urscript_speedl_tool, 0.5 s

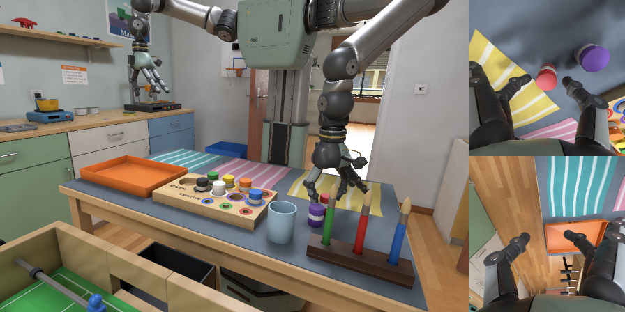R -354 47 1000, 0 100 -1, 88 -1 -47, 56, tips 0 -38 145, 23 99 132, 0 36 147, -23 99 132. L 242 273 571, 5 100 1, -95 5 -32, 52, tips 0 35 145, 23 -101 131, 0 -34 146, -23 -101 131. Base. Camera 318, 1 29 96, 100 -2 0

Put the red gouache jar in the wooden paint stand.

speedl(in_tool([0.000, 0.000, 0.000, 0.00, 0.00, 0.00]), a=5) # right
rq_move(141) # right
set_thumb([0.000, 0.000, 0.000]) # right
set_index([0.000, 0.000, 0.000]) # right
set_middle([0.000, 0.000, 0.000]) # right
set_ring([0.000, 0.000, 0.000]) # right
speedl(in_tool([0.000, 0.000, 0.000, 0.00, 0.00, 0.00]), a=5) # left
rq_move(190) # left
set_thumb([0.000, -0.018, -0.002]) # left
set_index([0.000, 0.002, 0.002]) # left
set_middle([0.000, 0.022, -0.002]) # left
set_ring([0.000, 0.002, 0.002]) # left
set_base([0.000, 0.000, 0.000])
